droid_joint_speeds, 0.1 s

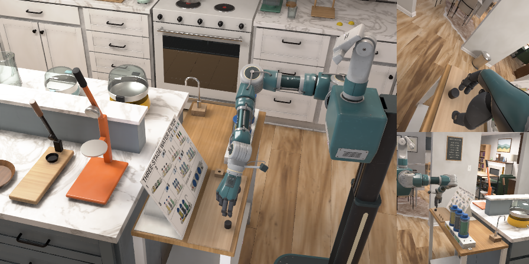R joints 91 8 -118 98 66 -28 32, 435 192 936, -1 0 -100, 29 96 0, 45, tips 15 17 124, 24 77 125, 6 77 125, -10 40 66, -21 39 60. Torso joints 785. Base. Camera 415 1377 2185, 10 -79 -60, -99 -14 2

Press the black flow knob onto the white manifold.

[-0.39, -0.25, 0.26, -0.24, -0.60, -0.50, 0.62, 0.53, 0.000, 0.000, 0.000, 0.000, 0.000, 0.000, 0.000, 0.000, 0.000, 0.000, 0.000, 0.000, 0.000, 0.000, 0.000, -0.018, 0.000, 0.000, 0.00]
